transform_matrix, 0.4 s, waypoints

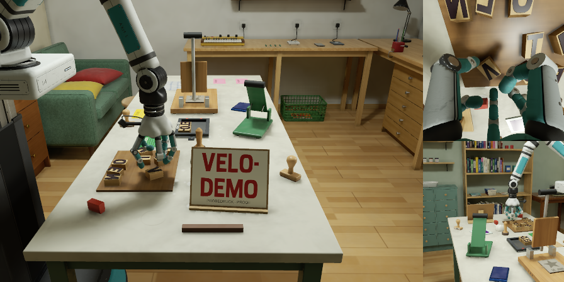R 505 -117 62, 0 0 -100, 83 56 0, 50, tips 0 -53 147, 25 -8 109, 13 18 146, -13 18 147, -25 -8 108. Base. Camera 688 -1095 558, -2 91 -40, 100 2 0
matrix: -0.560 0.829 0.003 0.505 0.829 0.560 -0.001 -0.117 -0.002 0.002 -1.000 0.062; gripper: 0.050; thumb: 0.000 -0.053 0.147; index: 0.025 -0.008 0.109; middle: 0.013 0.018 0.146; ring: -0.013 0.018 0.147; little: -0.025 -0.008 0.108
base: 0.000 0.000 0.000

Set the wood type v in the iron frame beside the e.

matrix: -0.559 0.829 0.002 0.506 0.829 0.559 -0.001 -0.116 -0.002 0.002 -1.000 0.033; index: 0.026 -0.008 0.109; middle: 0.013 0.019 0.146
